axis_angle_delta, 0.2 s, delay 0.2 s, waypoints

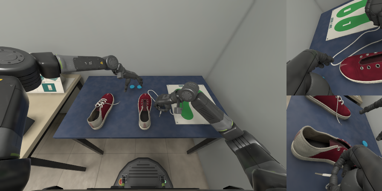R 418 -109 96, -3 -3 -100, 45 89 -4, 0, tips 18 38 107, 20 51 108, 6 44 68, -10 42 60, -22 41 54. L 560 63 152, -8 -4 -100, -47 89 0, 96, tips 15 13 123, 21 -105 124, 4 -106 125, -13 -107 122, -28 -104 102. Base. Head 0 46. Camera 100 -1 602, 66 0 -76, 0 -100 0

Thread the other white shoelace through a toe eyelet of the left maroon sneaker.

right position: 11.6 4.1 0.9; rotation: -0.20 -0.68 -0.70 8.6; thumb: 0.0 0.4 -0.2; index: 0.0 -0.4 -0.3; middle: 0.0 0.0 0.0; ring: 0.0 0.0 0.0; little: 0.0 0.0 0.0
left position: 0.0 0.0 0.0; thumb: 0.0 0.0 0.0; index: 0.0 -0.1 0.0; middle: 0.0 0.0 0.0; ring: 0.0 0.1 0.0; little: 0.0 0.0 0.0
base: 0.0 0.0 0.0
